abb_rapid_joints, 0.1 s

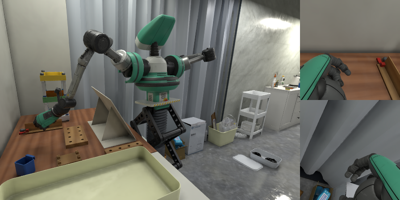R joints 65 137 -61 128 -85 47 -153, 304 -524 296, 1 0 -100, 91 -41 1, 36, tips 15 21 124, 24 73 126, 6 73 126, -10 40 66, -21 39 60. L joints 40 130 -113 107 101 30 80, 134 683 108, 69 -12 -71, -4 -99 12, 38, tips 15 -10 124, 15 -83 125, 6 -44 74, -10 -41 66, -21 -39 60. Torso joints 273. Base. Camera -858 796 479, 73 -63 -25, -64 -76 4
T_ROB_R: MoveAbsJ [65.1,136.7,-61.0,127.9,-84.7,47.3,-153.3], vmax, fine, tool0;
T_ROB_R: g_MoveTo 36.1;
T_ROB_R: Set_thumb [15.1,21.5,124.3];
T_ROB_R: Set_index [23.6,72.6,125.8];
T_ROB_R: Set_middle [5.9,72.6,125.7];
T_ROB_R: Set_ring [-9.5,40.4,65.5];
T_ROB_R: Set_little [-21.3,39.0,59.7];
T_ROB_L: MoveAbsJ [40.0,130.2,-112.9,107.3,101.2,29.6,80.1], vmax, fine, tool0;
T_ROB_L: g_MoveTo 38.3;
T_ROB_L: Set_thumb [15.3,-10.1,124.1];
T_ROB_L: Set_index [15.5,-83.3,125.0];
T_ROB_L: Set_middle [6.4,-43.5,74.4];
T_ROB_L: Set_ring [-9.7,-40.6,66.1];
T_ROB_L: Set_little [-20.9,-38.8,59.8];
Set_torso [272.8];
Set_base [0.0,0.0,0.0];

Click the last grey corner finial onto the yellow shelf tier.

T_ROB_R: MoveAbsJ [65.0,136.6,-61.0,127.9,-84.8,47.4,-153.2], vmax, fine, tool0;
T_ROB_R: g_MoveTo 35.9;
T_ROB_R: Set_thumb [15.0,21.7,124.3];
T_ROB_R: Set_index [24.2,73.0,125.7];
T_ROB_R: Set_ring [-9.6,40.3,65.5];
T_ROB_R: Set_little [-21.2,39.1,59.8];
T_ROB_L: MoveAbsJ [40.1,130.2,-112.9,107.3,101.3,29.6,80.0], vmax, fine, tool0;
T_ROB_L: g_MoveTo 38.1;
T_ROB_L: Set_thumb [15.4,-10.2,124.1];
T_ROB_L: Set_index [15.5,-83.5,125.0];
T_ROB_L: Set_middle [6.4,-43.7,74.0];
T_ROB_L: Set_ring [-9.7,-40.7,66.1];
T_ROB_L: Set_little [-20.7,-38.8,59.8];
Set_base [3.5,4.1,-4.2];
